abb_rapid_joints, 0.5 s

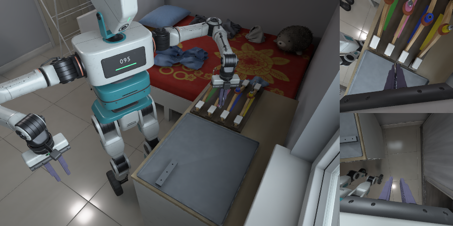R joints 116 77 -108 108 -82 96 -159, 398 -403 1029, 0 0 -100, 17 -99 0, 26. L joints 87 86 -92 116 88 -85 0, 361 414 935, 1 -1 -100, 50 86 0, 3. Torso joints 394. Base. Camera 988 -308 1772, -60 38 -70, 55 84 -2
T_ROB_R: MoveAbsJ [116.4,77.0,-107.5,108.1,-81.7,96.0,-159.2], vmax, fine, tool0;
T_ROB_R: g_MoveTo 26.1;
T_ROB_L: MoveAbsJ [87.0,86.3,-91.8,116.3,87.9,-85.1,-0.2], vmax, fine, tool0;
T_ROB_L: g_MoveTo 3.5;
Set_torso [394.4];
Set_base [0.0,0.0,0.0];

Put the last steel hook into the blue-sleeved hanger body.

T_ROB_R: MoveAbsJ [116.4,77.0,-107.5,108.1,-81.8,96.1,-159.2], vmax, fine, tool0;
T_ROB_L: MoveAbsJ [85.6,98.5,-88.1,105.5,89.9,-87.2,-37.0], vmax, fine, tool0;
T_ROB_L: g_MoveTo 0.0;
Set_base [0.0,0.1,0.0];
